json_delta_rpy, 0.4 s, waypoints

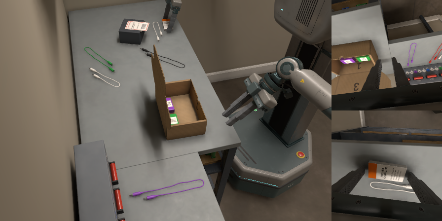R 357 -613 18, 24 -10 -97, 36 93 0, 122. L 571 199 159, 61 -20 -77, 30 95 0, 29. Base. Camera 1112 706 983, -33 -58 -74, -87 49 1

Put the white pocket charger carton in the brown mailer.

{"right": {"position": {"x": 0.2, "y": 0.0, "z": 15.1}, "grip": 0.75}, "left": {"position": {"x": 0.1, "y": -0.1, "z": -0.1}, "rotation": {"roll": -0.1, "pitch": 0.0, "yaw": 0.0}}}
